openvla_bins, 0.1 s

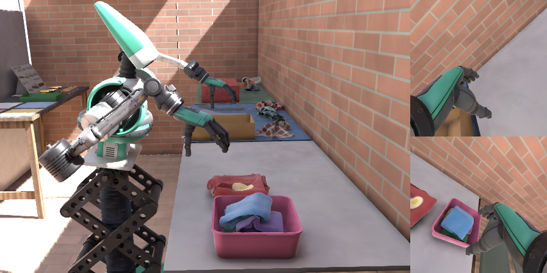R 4 36 1119, 19 95 23, 97 -15 -19, 90, tips 15 -6 124, 21 99 126, 4 99 125, -12 100 121, -28 99 105. L 84 -155 1887, 27 94 21, -95 22 24, 90, tips 15 6 124, 21 -99 125, 4 -99 125, -12 -100 122, -27 -96 106. Base. Camera 600, -2 -96 -27

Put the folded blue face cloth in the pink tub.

127 127 128 128 128 128 239 128 128 128 128 128 128 128 128 128 128 128 128 128 128 128 128 127 128 128 128 128 238 128 128 128 128 128 128 128 128 128 128 128 128 128 128 128 128 128 128
